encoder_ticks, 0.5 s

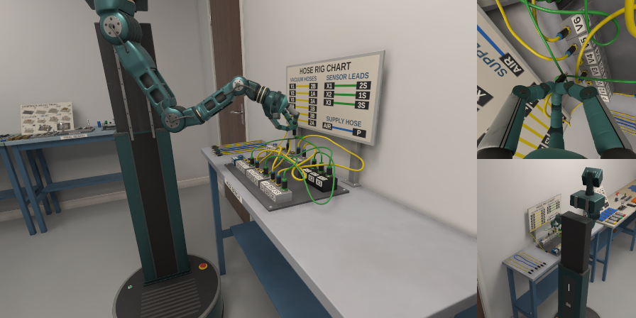R joints -66 20 101 -10 -54 -129, 282 543 1066, -8 67 -74, -86 -41 -29, 2, tips 0 -10 152, 6 3 150, -9 5 152. Torso joints 789. Base. Camera 1078 65 1230, -91 30 -30, 33 94 -6
1294,2274,3192,1932,1438,578,2,0,-10,152,6,3,150,-9,5,152,789,0,0,2048

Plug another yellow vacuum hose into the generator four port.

1273,2240,3122,1885,1537,633,0,0,-7,150,3,1,148,-2,1,149,789,0,0,2048
